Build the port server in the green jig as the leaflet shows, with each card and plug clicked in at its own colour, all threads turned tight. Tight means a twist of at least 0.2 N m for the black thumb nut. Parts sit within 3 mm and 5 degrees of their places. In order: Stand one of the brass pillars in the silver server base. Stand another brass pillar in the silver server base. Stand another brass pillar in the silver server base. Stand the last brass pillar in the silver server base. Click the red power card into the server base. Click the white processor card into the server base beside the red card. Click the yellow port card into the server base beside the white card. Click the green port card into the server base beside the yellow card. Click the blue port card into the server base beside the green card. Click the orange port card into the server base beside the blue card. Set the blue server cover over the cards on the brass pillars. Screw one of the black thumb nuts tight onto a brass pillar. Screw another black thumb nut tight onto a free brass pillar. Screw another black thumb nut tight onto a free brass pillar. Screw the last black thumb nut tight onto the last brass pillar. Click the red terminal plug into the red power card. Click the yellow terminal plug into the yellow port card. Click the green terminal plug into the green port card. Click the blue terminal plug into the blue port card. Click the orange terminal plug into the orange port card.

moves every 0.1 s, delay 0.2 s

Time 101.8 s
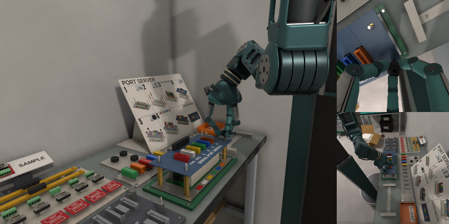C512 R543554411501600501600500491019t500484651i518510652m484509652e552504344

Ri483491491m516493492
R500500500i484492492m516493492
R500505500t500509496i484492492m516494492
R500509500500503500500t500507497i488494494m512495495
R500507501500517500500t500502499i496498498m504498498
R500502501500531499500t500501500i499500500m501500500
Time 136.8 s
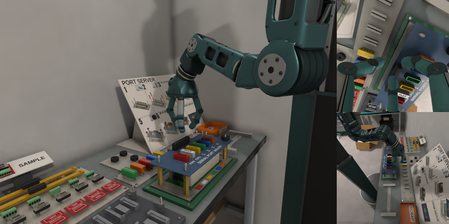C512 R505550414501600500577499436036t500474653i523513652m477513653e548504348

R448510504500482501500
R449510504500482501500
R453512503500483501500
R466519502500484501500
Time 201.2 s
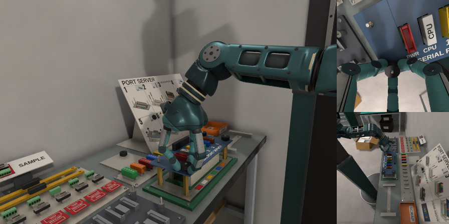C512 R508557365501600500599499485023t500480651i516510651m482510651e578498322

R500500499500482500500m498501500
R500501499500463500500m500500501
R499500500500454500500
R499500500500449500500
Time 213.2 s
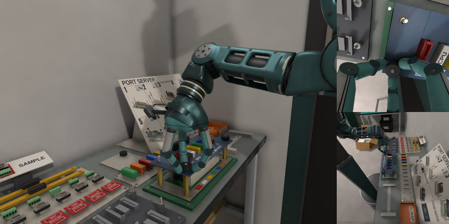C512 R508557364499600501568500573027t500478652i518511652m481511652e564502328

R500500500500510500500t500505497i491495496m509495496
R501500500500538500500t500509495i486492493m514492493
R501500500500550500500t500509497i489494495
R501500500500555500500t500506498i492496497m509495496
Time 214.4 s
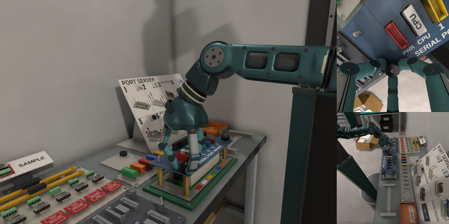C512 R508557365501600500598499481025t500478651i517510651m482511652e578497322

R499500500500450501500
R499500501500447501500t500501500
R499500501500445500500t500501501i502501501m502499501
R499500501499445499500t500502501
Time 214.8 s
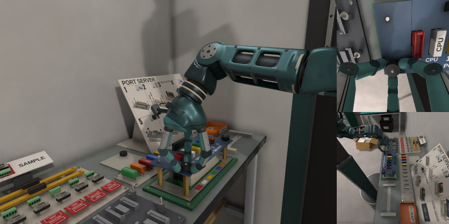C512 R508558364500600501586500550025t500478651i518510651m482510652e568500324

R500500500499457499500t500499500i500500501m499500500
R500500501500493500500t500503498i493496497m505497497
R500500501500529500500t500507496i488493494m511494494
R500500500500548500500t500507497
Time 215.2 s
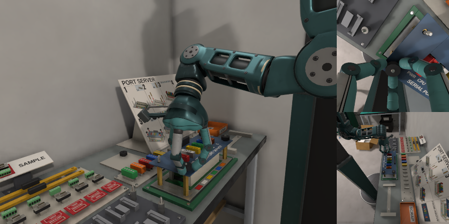C512 R508557365500600500550500586024t500479651i517510652m483510652e562503331

R500500499500553500500t500505498i493496497m509495496
R500499499500555500500t500506498i492495496m510494495
R500499499500554500500t500504498i494497497m507496497
R500500499501547500500t500501499i498499499m501499499
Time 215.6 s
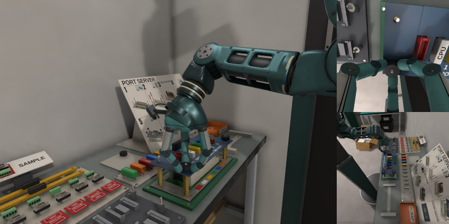C512 R508558365501600500596499528021t500480651i516509651m484509651e571500322

R500499500501541500500t500499500i501500500m499500500
R499499500501527501500t500499500m499501500
R499500500501498501500
R500500500500472500500
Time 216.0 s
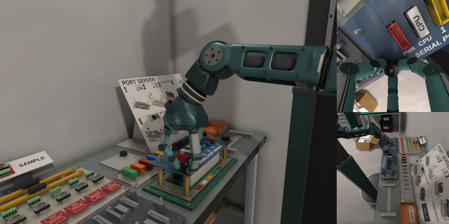C512 R508557365500600500595499470024t500479651i517510651m482510652e580497323

R499500500500458500500
R498500500500452501500
R499500500500448501500
R500500501500446500500t500498501i502501501m498501501
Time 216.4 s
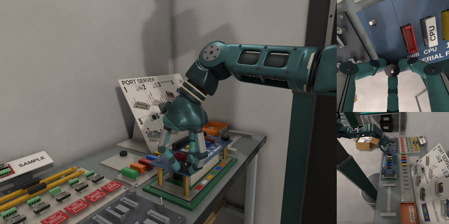C512 R508558364500600500597500524025t500478651i517510651m482510651e572499322

R500500501500445500500t500501502
R499500501500448500500
R499500501500478499500t500503501
R500500500499517499500t500503498i494497498m506497498
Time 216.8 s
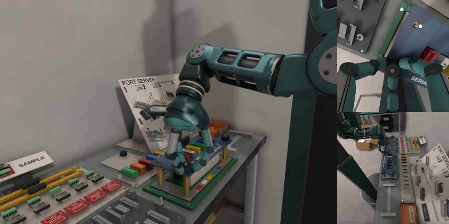C512 R508557365499600501550500587027t500478653i519511652m481511652e562503331

R501500500500542499500t500507496i489494495m511494495
R501500500500552500500t500510495i486492493m514492493
R501500500500555500500t500510495m514492493
R501500499500555500500t500508497i490494495m511493495
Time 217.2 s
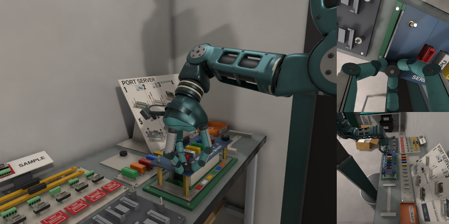C512 R508558365500600500584500554021t500480651i515509651m483510651e567501325

R501499499501549500500t500503499i496498498m505497498
R501499499501543500500t500499500i501500500m499500500
R500500499501538500500t500499500m499501500
R500500500501524501500t500498500i501501500m498501500
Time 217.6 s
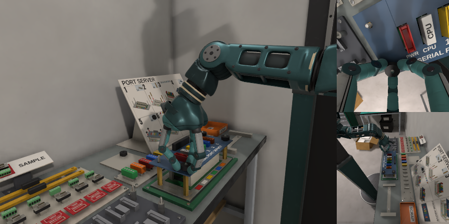C512 R508557365501600499599499483023t500480652i516509651m483510652e578497322

hold
Rt500499500
hold
R500500500500498500500
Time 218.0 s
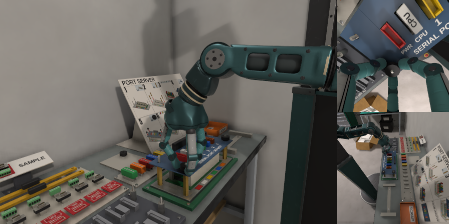C512 R508557365500600500593500462026t500478652i518510651m481511652e581497324

R500500500500486499500
R500500500500472499500
R500500500500461500500
R499500500500454501500i501501500
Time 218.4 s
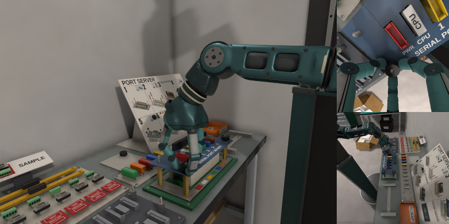C512 R508557365501600500599499483026t500478652i518510651m481511652e578497322

R499500500500450501500
R499500501500447500500
R500500501500445500500t500503501i502501501m503499501
R500500501500444500500t500501499i498499499m503499499
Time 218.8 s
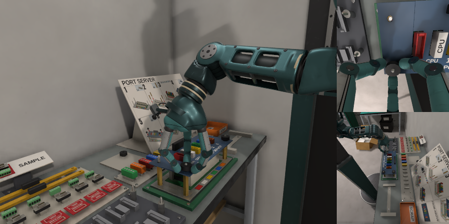C512 R508557364500600501584500554027t500478652i519511652m481511652e567501324

R500500501499463499500t500505498i492495497m507496497
R499500501499502499500t500506497i490494496m508495496
R500500500500534499500t500506498m509495496
R500500500501549500500t500506498
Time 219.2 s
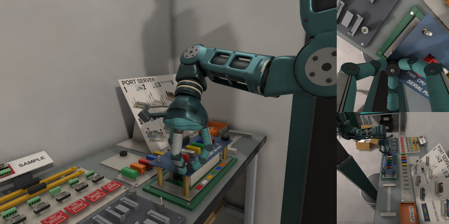C512 R508557365500600500553501585022t500480651i516509651m483510651e562503331

R500500500501554500500
R500500500500556500500t500507497i491495496m510494495
R500500500500552500500t500504499i495497498m506497498
R500500500501544500500t500501500i499500500m501500500
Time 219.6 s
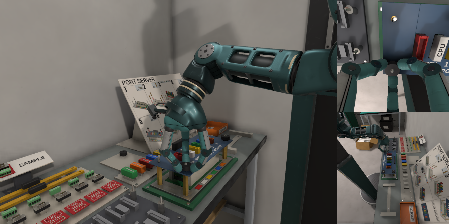C512 R508557365501600500597499523021t500481651i516509651m484509651e571499322

R500500500501539500500t500499500i501500500m499501500
R500500500500523501500t500498500i501501500m499501500
R500500500500493501500
R500500500500470500500
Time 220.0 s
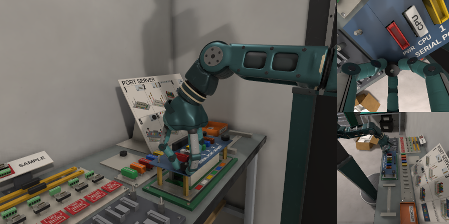C512 R508557365500600500595500470025t500479652i517510651m482511652e580497323

R499500500500457500500
R499500500500451500500
R499500500500448500500t500501499
R500500501500446500500t500501500i500500501
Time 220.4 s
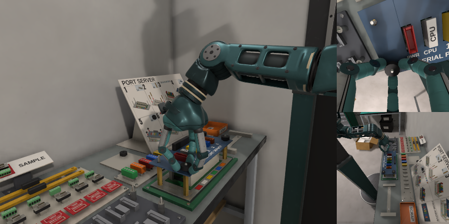C512 R508557364500600500596499526026t500478652i518510651m482511652e571499322

R500500501499445500500t500500501m501499500
R499500500499449500500t500504499i494497497m507496497
R500500500499482500500t500509496i488493494m512493494
R500500501500521499500t500510495i487493493m514492493
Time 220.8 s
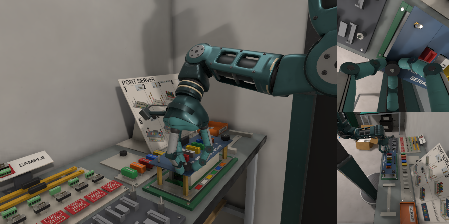C512 R508557364499600500548500588024t500479652i517510652m483510652e562503331

R500500500500544499500t500506497i491495495m511494495
R500499500501553500500t500504498i494496497m508495496
R500499501501555500500t500505498i492496496m509495496
R500500501500554500500t500505498i493496497m508496496
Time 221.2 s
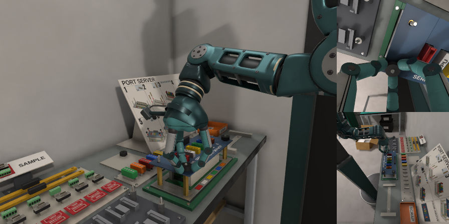C512 R508558364501600500586499552021t500480651i516509651m484509651e567501325

R501499500500548501500t500502499i497498499m503498499
R501499500501541501500t500499500i501500500m499500500
R500500500501534500500t500499500i501501500
R500500500500509500500
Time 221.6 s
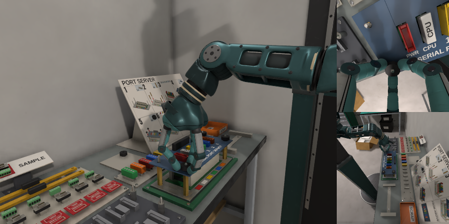C512 R508557364500600500598499482023t500479651i516509651m483510652e578497322

R500500500500480500500
R500500500500462500500
R499500500500454500500
R499500500500450501500
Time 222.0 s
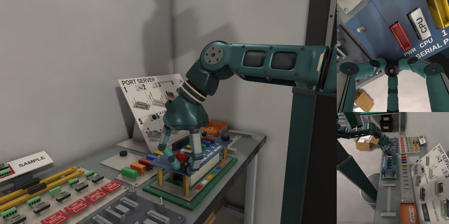C512 R508557365501600500600499499025t500478651i517510651m482510652e576498321

R499500501499446501500
R500500501499445500500t500502501i502501501m501499501
R500500501500445499500t500499500i500500501m501500500
R499500500500463499500t500503499i494496498m507496497
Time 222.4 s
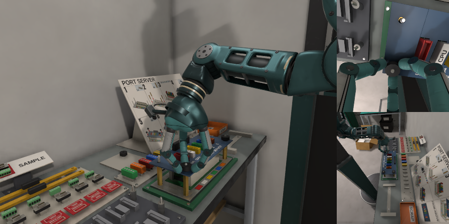C512 R508557365499600500571500570025t500479652i518510651m482510652e565502327

R500500500499502499500t500508496i488493494m512493494
R500500500499534500500m511494494
R500499500500549500500t500504498i493496496m508495496
R500499499500554500500m509495496
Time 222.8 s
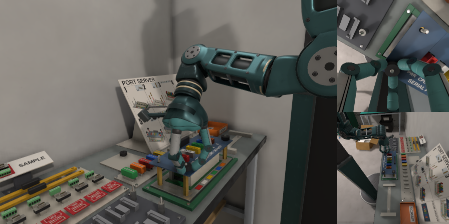C512 R508558365500600500566500575021t500480651i516509651m484509651e564502328

R500499499500556500500t500506498i491495496m510494495
R500499500501552500500t500503499i495497498m506497498
R500500500501544500500t500501500i499500500m501500500
R500499500501539500500t500499500i501500500m499500500
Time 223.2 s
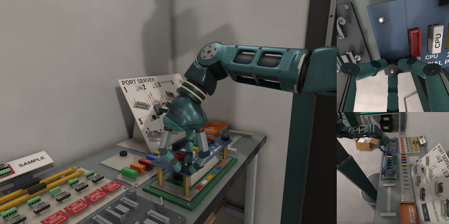C512 R508558365501600499600499504021t500480651i516509651m484509651e574498321

R500499500501523501500t500499500m499501500
R499500500501493501500
R500501500500470500500
R499500500500457500500
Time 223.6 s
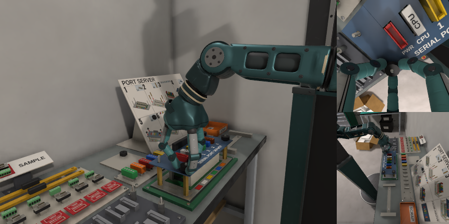C512 R508557365500600500597500476025t500479651i517510651m482510652e579497322

R499500499500451500500
R499500500500448500500t500500499
R500500501499446500500t500499501i502501501
R500500501499445500500t500502502m499501501
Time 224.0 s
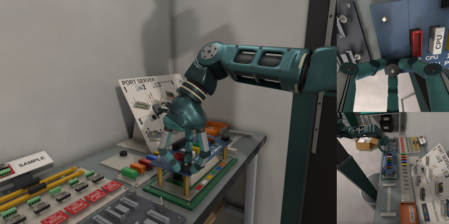C512 R508557364500600501589500545025t500479651i518510651m482510652e569500323

R499500501499447500500t500502502
R499500500500465499500t500500499i499499500m501500500
R500500500500487499500t500504497i493496497m507496497
Rt500508496i488493494m513492494
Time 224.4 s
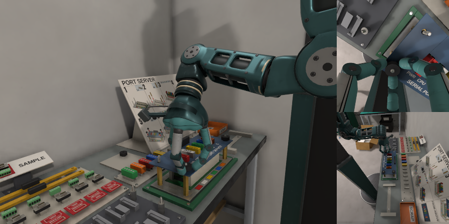C512 R508557365499600500539500592026t500479653i519511652m481511653e560503333

hold
R500500500500502500500t500505498i492496496m509495495
R500500500500516500500m508495496
R500500500500532500500
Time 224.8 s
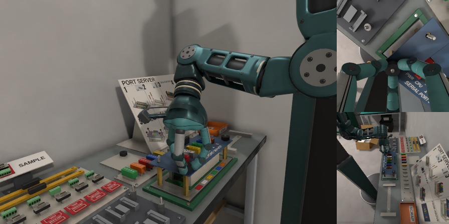C512 R508557365500600500538500592021t500481651i516509651m483510652e560503333

R500500500500545500500i493496497
R500500500500552500500
R500500500501555500500i492495496m510494495
R500500500501554500500i493496497m508495496
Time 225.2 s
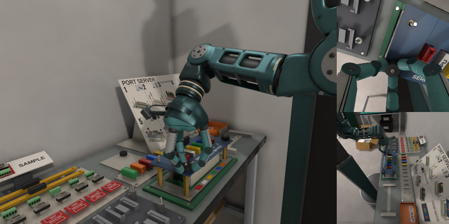C512 R508558365500600500585500553021t500481651i516509651m483510652e567501325

R500500500500548500500t500502499i497498499m503498499
R500500500500542500500t500499500i501500500m499500500
R500500500501534500500t500499500i501501500m499501500
R500500500501506501500t500498500i502501500m499501500
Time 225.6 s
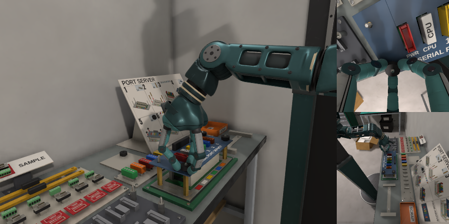C512 R508557365501600499598499482023t500480651i516510651m482510652e578497322

R500500500500478500500t500499500
R500500500500461500500
R499500500500453500500
R499500500500449501500
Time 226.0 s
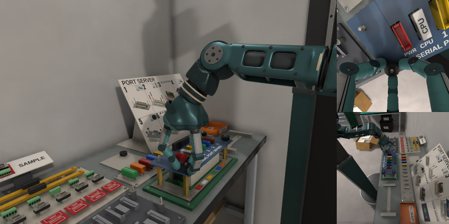C512 R508557365501600500600499502026t500478651i518510651m481511652e575498321

R499500501499446501500t500498501i502501501
R499500501499445500500t500503501i498499501m502499500
R499500501500445499500t500503501m499500500
R499500502500470500500t500501499i498499499m504498498
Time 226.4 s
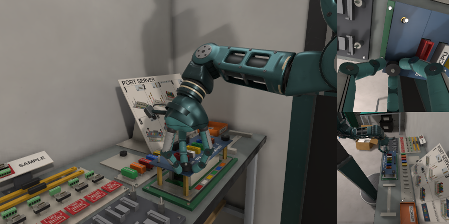C512 R508557364500600500568500573029t500478652i519511652m479512653e564502328

R498500502500509500500t500504497i493496496m512493495
R498500502500537500500t500508495i487493493m519489491
R499500501501550500500t500509496i487492493m519489491
R500500501501555500500
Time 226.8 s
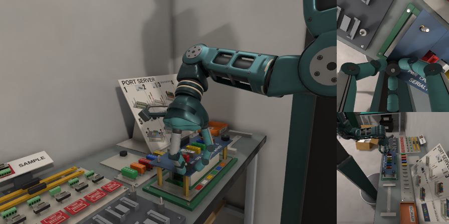C512 R508558364500600499568500574026t500480651i517510651m479512653e564502328

R500499501500555500500m514492493
R500499500500550500500t500504499i495497498m506497498
R500500499501544500500t500501499i501501500m499500500
R499500500501539501500t500500499i502501500m499500499
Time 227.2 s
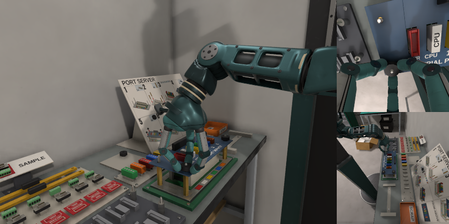C512 R508558365501600499600499503024t500479651i515509651m480511653e574498321

R499500500501515501500
R499500500501485500500m503498499
R500500501501465500500
R500500501500455500500
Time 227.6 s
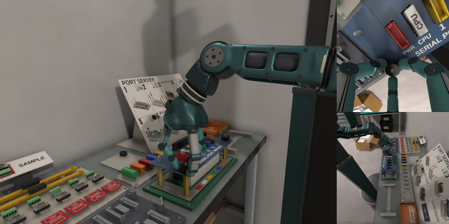C512 R508557364501600500598499482029t500479651i518510651m477513653e578497322

R500500500500450500500m502499499
R499500500500447500500t500501500
R500500500499445500500t500500502i499500502m504498500
R500500501499444500500t500501502i503502501
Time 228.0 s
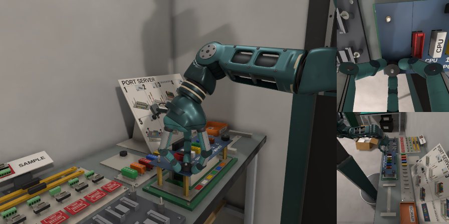C512 R508558365500600501586499552026t500479651i518510651m480512652e568501324

R499500501499460500500t500499501i501500500m503499499
R498500501500497500500t500503498i494496497m510494495
R498500503501530500500t500507496i487493494m516491491
R499500502501548500500t500509495i486492493m519489490
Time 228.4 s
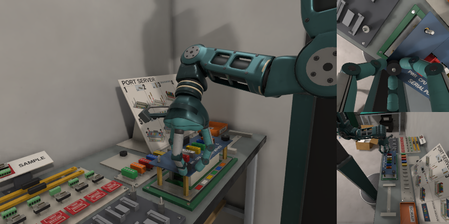C512 R508557364500600500551500586029t500479652i519511652m477513654e562503331

R499499501500554500500m517490492
R499499501500555500500m513492493
R500499501501552500500t500504498i493496497m505497498
R500499501501546500500t500501500i499499500m499501501
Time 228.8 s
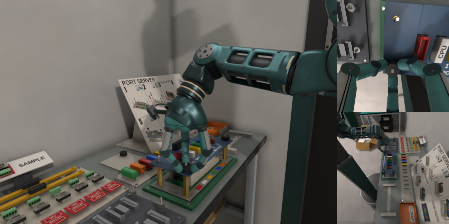C512 R508558364501600499596499526021t500481650i516509651m484509651e571500322

R500499501501541501500t500499500i501500500m497502501
R500500500501524501500
R500500499500494500500
R501500499500470499500
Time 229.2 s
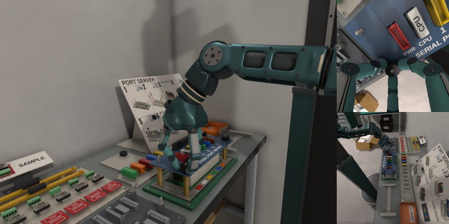C512 R508557365500600500596500471025t500479651i517510651m481511652e580497323

R500500499500457500500t500501500
R499501499500451501500
R499500501499448501500
R499500501499445500500t500497501i503501501m501499500
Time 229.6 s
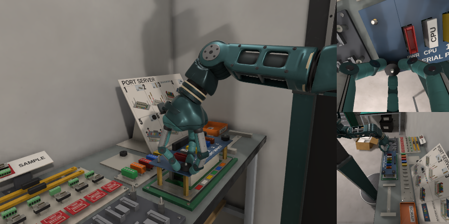C512 R508558364500600501596499528025t500479651i517510651m481511652e571499322

R500500501500444500500t500499501i499500500m502499499
R500500500500448500500t500504499i494496498m508496497
R500500500499468499500t500510496i487493494m513493494
Rt500510496i487493494m513493494
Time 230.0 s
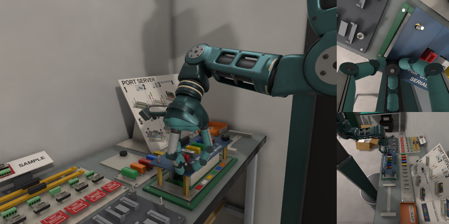C512 R508557365499600500546500589024t500479651i517510651m483510651e561503331

hold
Rt500508497
R500499500500504500500t500510495i486492492m514492492
R500500500501523500500t500514493i481489488m519489488
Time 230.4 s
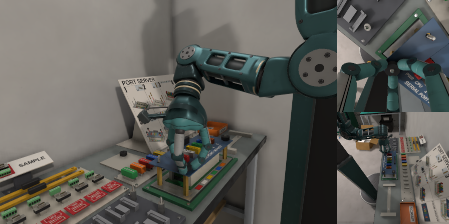C512 R508558365500600500537500593021t500481651i516509651m484509651e560503333

R500500500501543500500t500515493i480488488m520489488
R500499500500553500500
R500499500500555500500i481489489
R500499499501553500500t500515492
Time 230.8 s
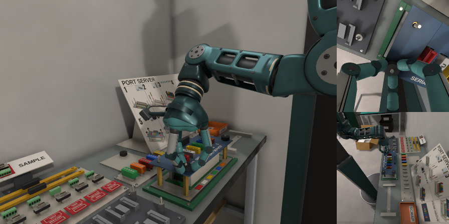C512 R508558365501600500580500560019t500481651i515509650m484509651e566501326

R500499500501550500500
R499499500500534501500
hold
R498499501501503501500
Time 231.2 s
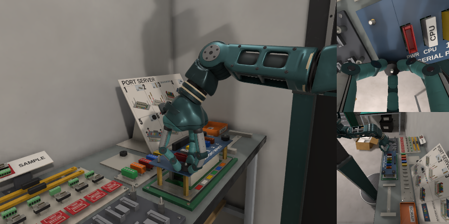C512 R508558364501600499600499497019t500480651i515508650m485509650e576498321

hold
R498499501
R498499501500502500500
R499499501500514500500
